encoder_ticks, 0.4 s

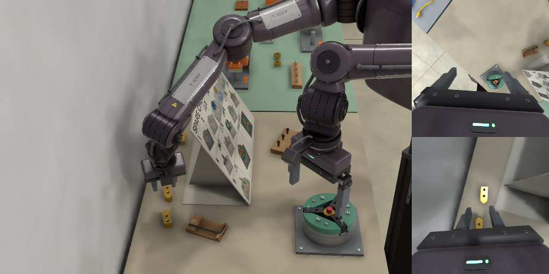R joints 80 28 -117 43 -75 0 42, 555 -412 89, -15 -33 -93, -92 40 0, 40. L joints 124 19 -116 92 -75 31 160, 506 81 368, 0 0 -100, 0 -100 0, 110. Torso joints 891. Base. Camera 1168 626 1161, -47 -64 -61, -78 63 -5
2956,2372,720,2535,1191,2052,2530,40,3456,2268,730,3097,1192,2399,3864,110,891,0,0,2048

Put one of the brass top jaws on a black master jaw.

2915,2404,723,2518,1194,2044,2569,40,3455,2267,728,3094,1192,2400,3862,110,891,0,0,2048
